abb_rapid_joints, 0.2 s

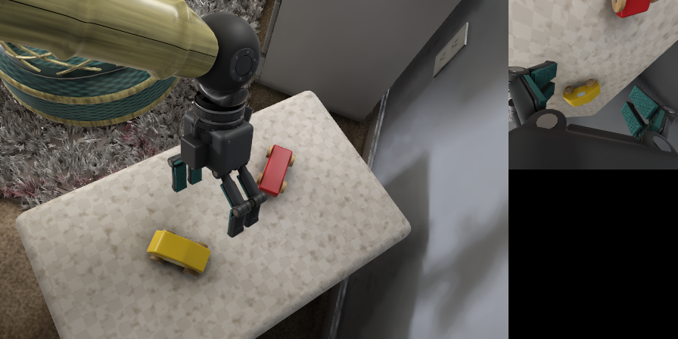R joints 96 14 57 100 60 70 -8, 767 41 517, 46 -19 -87, 87 31 39, 112. Torso joints 380. Camera 919 -65 1054, -30 32 -90, 44 88 17
MoveAbsJ [95.8,14.1,57.3,99.8,60.1,70.1,-8.4], vmax, fine, tool0;
g_MoveTo 112.0;
Set_torso [379.7];

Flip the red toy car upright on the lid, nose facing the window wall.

MoveAbsJ [93.9,15.5,59.9,100.8,58.7,67.1,-1.9], vmax, fine, tool0;
